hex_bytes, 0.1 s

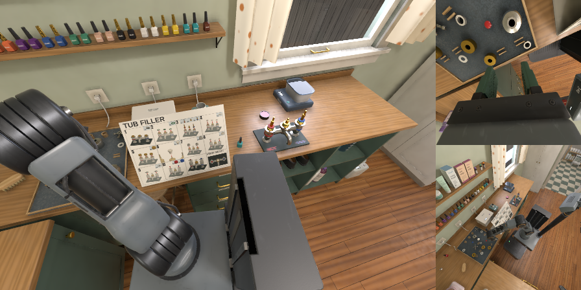R -508 561 344, 2 100 7, 100 -2 -4, 46. Base. Head -95 52. Camera 739, 0 79 62, 100 0 0

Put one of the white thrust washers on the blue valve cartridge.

7E86BB8AC8087E078D82D800800800800800
